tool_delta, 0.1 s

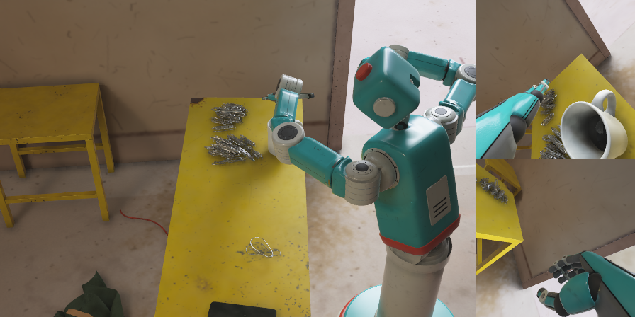R 347 1170 1723, -11 98 19, -50 -22 84, 22, tips 10 15 82, 14 46 82, 3 47 83, -8 47 81, -18 49 72. L 94 1208 1608, -1 100 0, 30 0 -95, 19, tips 36 -68 49, 17 -94 64, 3 -101 68, -12 -95 64, -26 -82 55. Camera 1857, -2 65 76, 100 2 0

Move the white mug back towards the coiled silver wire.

R501500501t500500500m500500500r500500500l500500500 L499501500500500500501t500500500i501500500m500500500r500500500l499500499
